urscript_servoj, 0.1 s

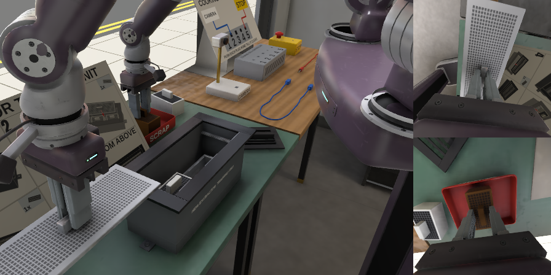R joints 5 75 8 55 0 43 18, 583 -230 70, -1 0 -100, 38 92 0, 34. L joints 18 39 18 85 0 38 -129, 491 325 210, 1 0 -100, 93 -37 1, 11. Torso joints 821. Base. Camera 280 647 549, 11 -84 -52, -99 -15 4
servoj([0.0806, 1.3085, 0.1320, 0.9600, 0.0017, 0.7473, 0.3088]) # right
rq_move(164) # right
servoj([0.3077, 0.6772, 0.3151, 1.4794, 0.0018, 0.6581, -2.2563]) # left
rq_move(224) # left
set_torso([0.821])
set_base([0.000, 0.000, 0.0000])

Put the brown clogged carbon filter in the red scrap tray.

servoj([0.0800, 1.2813, 0.1349, 0.9794, 0.0010, 0.7529, 0.3099]) # right
rq_move(153) # right
servoj([0.3079, 0.6757, 0.3152, 1.4807, 0.0019, 0.6579, -2.2567]) # left
rq_move(255) # left
set_base([0.000, 0.000, 0.0002])
